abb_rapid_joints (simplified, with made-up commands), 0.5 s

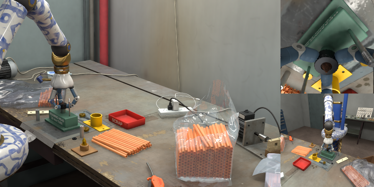R joints -19 35 9 102 -8 44 18, 483 203 73, 0 0 -100, 97 23 -1, 26, tips 0 -22 131, 17 10 131, -19 10 131. Torso joints 481. Base. Camera -387 -1312 718, 61 72 -32, 77 -64 2
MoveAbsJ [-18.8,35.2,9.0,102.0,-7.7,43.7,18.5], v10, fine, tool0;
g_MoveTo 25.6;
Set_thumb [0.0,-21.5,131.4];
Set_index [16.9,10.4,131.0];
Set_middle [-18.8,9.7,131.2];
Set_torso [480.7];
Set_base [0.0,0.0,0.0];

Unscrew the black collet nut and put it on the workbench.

MoveAbsJ [-18.4,32.2,9.5,101.1,-7.0,47.5,17.9], v60, fine, tool0;
g_MoveTo 11.0;
Set_thumb [0.0,-10.0,124.9];
Set_index [2.5,1.3,120.6];
Set_middle [-2.5,2.1,120.9];
Set_base [-0.1,-0.1,0.0];
